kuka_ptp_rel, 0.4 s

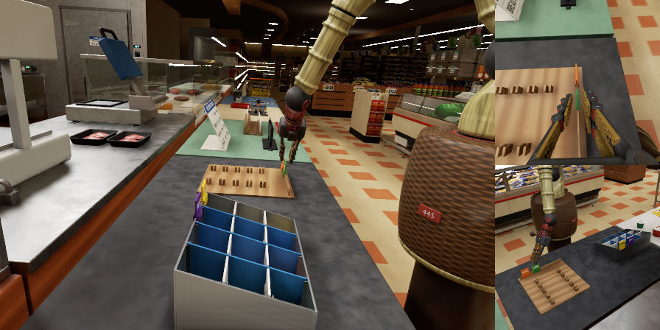R joints 55 25 52 78 -77 27 -51, 280 -572 95, -21 -48 -85, -92 40 0, 22. Torso joints 409. Camera 901 475 425, -38 -88 -30, -92 38 6

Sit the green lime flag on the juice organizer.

PTP_REL {A1 0.10, A2 2.38, A3 1.87, A4 -2.97, A5 -2.46, A6 -0.43, A7 2.83}
GRIP(0.0)
